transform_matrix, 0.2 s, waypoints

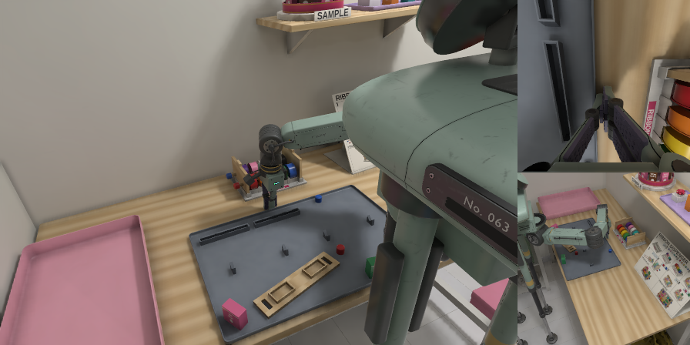R 698 128 20, 12 1 -99, 99 7 12, 0. Base. Camera -148 392 668, 83 -23 -51, -30 -95 -7
matrix: -0.071 0.990 0.120 0.698 0.997 0.071 0.010 0.128 0.002 0.120 -0.993 0.020; gripper: 0.000
base: 0.000 0.000 0.000

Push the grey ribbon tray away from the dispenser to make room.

matrix: -0.072 0.991 0.117 0.699 0.997 0.071 0.010 0.129 0.002 0.117 -0.993 0.021
